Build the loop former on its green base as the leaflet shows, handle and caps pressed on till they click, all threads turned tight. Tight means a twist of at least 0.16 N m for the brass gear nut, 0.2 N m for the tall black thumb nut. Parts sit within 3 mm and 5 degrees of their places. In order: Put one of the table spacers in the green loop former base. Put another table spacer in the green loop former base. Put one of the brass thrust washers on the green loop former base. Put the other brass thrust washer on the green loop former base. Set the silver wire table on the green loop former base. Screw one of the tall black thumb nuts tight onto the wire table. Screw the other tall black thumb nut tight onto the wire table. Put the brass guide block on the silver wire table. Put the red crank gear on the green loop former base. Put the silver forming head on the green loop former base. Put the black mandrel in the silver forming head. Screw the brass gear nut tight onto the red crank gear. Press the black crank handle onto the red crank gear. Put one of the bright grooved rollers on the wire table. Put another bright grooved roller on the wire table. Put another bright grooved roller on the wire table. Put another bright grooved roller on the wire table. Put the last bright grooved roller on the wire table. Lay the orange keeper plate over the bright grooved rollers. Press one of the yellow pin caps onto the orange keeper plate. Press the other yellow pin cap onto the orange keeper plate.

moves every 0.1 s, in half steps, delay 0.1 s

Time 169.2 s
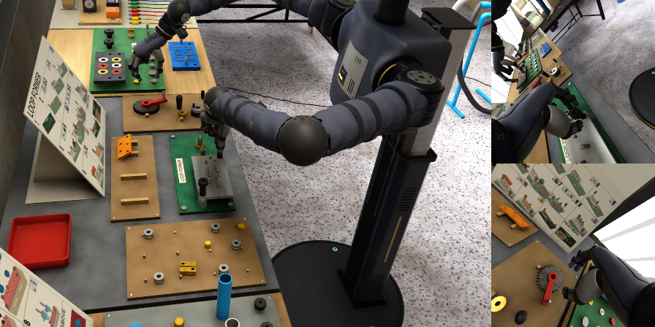C537 R437693614500600500407500463041t515518624i524575625m506575625r490540566l479539560e523631670 L497702538500600499515499401029t516475624i524431625m506431626r490460565l479461558e537632449

L502498501500442500500e505470498
L502500501500440500500e502502496
Re498500499 L501500498500436500500
L498498499502434501500
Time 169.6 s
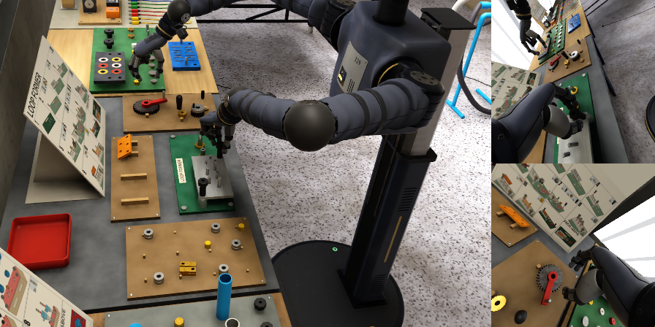C537 R437694614500600500407500463041t515518624i524575625m506575625r490540566l479539560e523631670 L498702538501600499556499417029t516475624i524431625m506431626r490460566l478461559e538625448

L499502502502428501500
L497498501499414502500e474528530
Re498504499 L499500502500398500500
L499498502500390500500e452528577
